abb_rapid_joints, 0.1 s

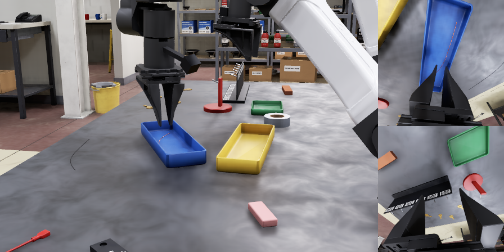R joints 1 20 80 76 90 0, 398 -296 125, 9 1 -100, -2 100 0, 75. L joints 25 46 55 77 91 -27, 461 138 54, 4 0 -100, 78 62 3, 17. Camera 127 912 270, 34 -91 -26, -94 -34 -1
T_ROB_R: MoveAbsJ [0.6,19.9,79.6,75.7,89.7,-0.4], vmax, fine, tool0;
T_ROB_R: g_MoveTo 75.0;
T_ROB_L: MoveAbsJ [24.9,46.2,54.9,76.9,90.9,-26.7], vmax, fine, tool0;
T_ROB_L: g_MoveTo 17.0;

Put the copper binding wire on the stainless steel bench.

T_ROB_L: MoveAbsJ [25.0,47.0,53.6,77.1,90.9,-27.7], vmax, fine, tool0;
